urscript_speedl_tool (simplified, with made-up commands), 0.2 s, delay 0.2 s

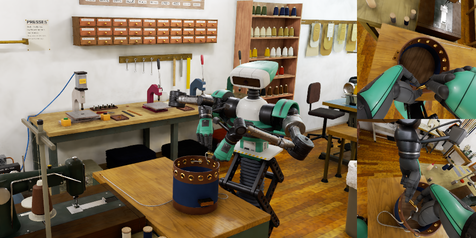R 162 582 1703, 14 98 12, -16 14 -98, 8, tips 15 30 124, 16 63 126, 6 44 75, -10 40 66, -22 39 59. L 183 613 1674, -16 55 82, 44 -70 56, 0, tips 16 -37 124, 17 -56 126, 7 -45 62, -10 -43 56, -22 -42 51. Base. Camera 1708, 0 25 97, 100 -2 0

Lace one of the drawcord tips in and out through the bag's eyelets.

right: speedl(in_tool([-0.001, 0.012, 0.040, 0.01, 0.13, 0.15]), a=5)
right: rq_move(233)
right: set_thumb([0.000, 0.000, 0.000])
right: set_index([0.000, 0.000, 0.000])
right: set_middle([0.000, 0.000, 0.000])
right: set_ring([0.000, 0.000, 0.000])
right: set_little([0.000, 0.000, 0.000])
left: speedl(in_tool([-0.016, 0.006, -0.003, 0.07, 0.15, -0.19]), a=5)
left: rq_move(255)
left: set_thumb([0.000, 0.000, 0.000])
left: set_index([0.000, 0.000, 0.000])
left: set_middle([0.000, 0.000, 0.000])
left: set_ring([0.000, 0.000, 0.000])
left: set_little([0.000, 0.000, 0.000])
set_base([0.000, 0.000, 0.00])
